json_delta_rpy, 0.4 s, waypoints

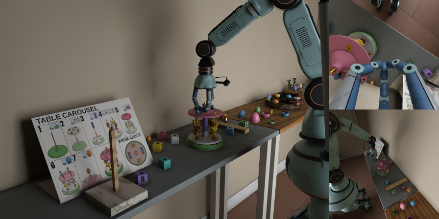R 404 76 1013, 1 2 -100, 25 97 2, 12, tips 0 -13 146, 12 7 146, -13 8 146. Base. Camera -99 1247 1354, 50 -83 -26, -86 -51 -2

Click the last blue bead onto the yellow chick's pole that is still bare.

{"arm": {"position": {"x": -6.3, "y": -92.5, "z": 11.3}, "rotation": {"roll": -0.6, "pitch": 0.1, "yaw": 4.1}, "grip": 0.00, "thumb": {"thumb_x": 0.0, "thumb_y": 13.0, "thumb_z": -6.7}, "index": {"index_x": -17.9, "index_y": -10.2, "index_z": -11.0}, "middle": {"middle_x": 17.9, "middle_y": -10.3, "middle_z": -11.1}}, "base": {"forward": 0.2, "left": 0.1, "turn_left": 0.0}}
